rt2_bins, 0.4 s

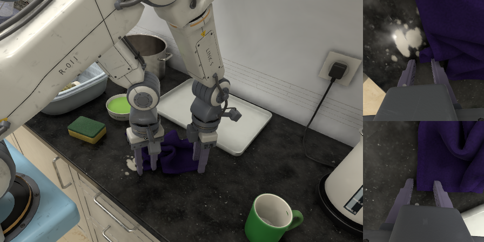R 705 -275 17, 0 0 -100, 60 80 0, 35. L 600 -178 17, 0 0 -100, 89 -46 0, 27. Camera 274 -501 561, 64 44 -64, 61 -79 7

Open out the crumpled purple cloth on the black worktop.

0 130 130 127 128 128 128 195 130 127 127 129 129 128 210
